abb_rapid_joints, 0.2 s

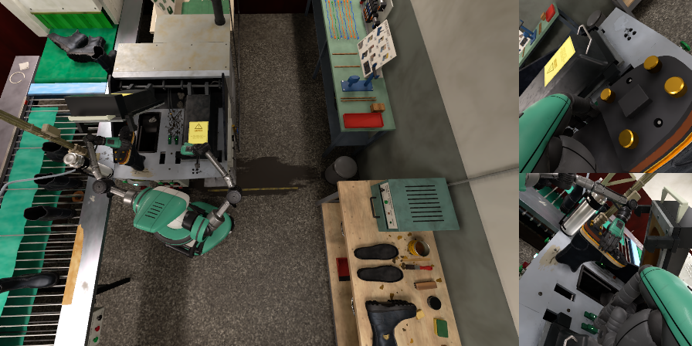R joints 125 26 -76 82 137 -73 -42, 446 69 1195, 7 26 -96, -27 94 23, 0, tips 21 44 80, 18 48 125, 7 44 74, -10 40 66, -22 38 60. L joints 83 100 -54 65 124 -104 -93, 346 626 1012, 13 5 -99, -40 92 0, 80, tips 16 -2 125, 21 -96 126, 4 -97 125, -13 -100 122, -28 -94 107. Torso joints 179. Base. Camera 173 -528 2448, 26 9 -96, 38 -93 1
T_ROB_R: MoveAbsJ [125.4,25.7,-75.7,81.6,136.8,-72.9,-42.1], vmax, fine, tool0;
T_ROB_R: g_MoveTo 0.0;
T_ROB_R: Set_thumb [21.0,43.9,80.5];
T_ROB_R: Set_index [17.5,48.1,124.7];
T_ROB_R: Set_middle [6.5,43.8,74.1];
T_ROB_R: Set_ring [-9.9,40.5,66.3];
T_ROB_R: Set_little [-22.0,38.4,59.8];
T_ROB_L: MoveAbsJ [82.9,99.6,-54.1,64.6,124.5,-103.7,-93.0], vmax, fine, tool0;
T_ROB_L: g_MoveTo 79.6;
T_ROB_L: Set_thumb [15.9,-2.0,124.8];
T_ROB_L: Set_index [21.0,-96.1,126.0];
T_ROB_L: Set_middle [4.2,-97.0,125.2];
T_ROB_L: Set_ring [-12.7,-99.7,122.2];
T_ROB_L: Set_little [-27.9,-94.1,107.4];
Set_torso [179.4];
Set_base [0.0,0.0,0.0];

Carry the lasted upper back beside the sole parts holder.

T_ROB_R: MoveAbsJ [125.4,26.0,-75.6,82.0,136.8,-72.8,-42.1], vmax, fine, tool0;
T_ROB_R: Set_thumb [21.6,44.7,80.8];
T_ROB_R: Set_index [17.5,48.1,124.9];
T_ROB_R: Set_middle [6.4,43.3,74.5];
T_ROB_R: Set_ring [-9.9,40.4,66.2];
T_ROB_R: Set_little [-22.0,38.4,59.7];
T_ROB_L: MoveAbsJ [83.5,99.5,-52.3,64.9,123.8,-105.1,-91.5], vmax, fine, tool0;
T_ROB_L: g_MoveTo 64.8;
T_ROB_L: Set_thumb [18.4,-55.5,113.0];
T_ROB_L: Set_index [20.7,-67.9,126.3];
T_ROB_L: Set_middle [4.2,-77.4,123.4];
T_ROB_L: Set_ring [-12.6,-94.0,123.0];
T_ROB_L: Set_little [-27.8,-94.3,107.7];
Set_base [0.0,-0.1,0.0];
